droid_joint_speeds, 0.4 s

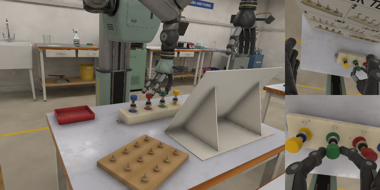R joints 102 22 -116 120 -66 -1 -89, 410 -78 110, 0 1 -100, 8 -100 -1, 22, tips 0 -20 146, 23 104 128, 0 20 147, -23 104 128. L joints 124 8 -126 73 -71 40 -119, 620 95 312, 0 0 -100, 0 -100 0, 126, tips 0 76 145, 23 -74 147, 0 -74 147, -23 -74 147. Torso joints 787. Base. Camera 982 -713 357, -71 63 -30, 65 76 7

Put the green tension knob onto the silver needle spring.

[-0.15, 0.06, 0.18, -0.02, -0.18, -0.05, 1.98, 0.93, 0.000, -0.018, 0.001, 0.000, 0.000, 0.000, 0.000, 0.020, 0.008, 0.000, 0.000, 0.000, 0.00, 0.00, 0.00, 0.00, 0.00, 0.00, 0.00, 0.00, 0.000, 0.000, 0.000, 0.000, 0.000, 0.000, 0.000, 0.000, 0.000, 0.000, 0.000, 0.000, 0.001, 0.000, 0.000, 0.000]
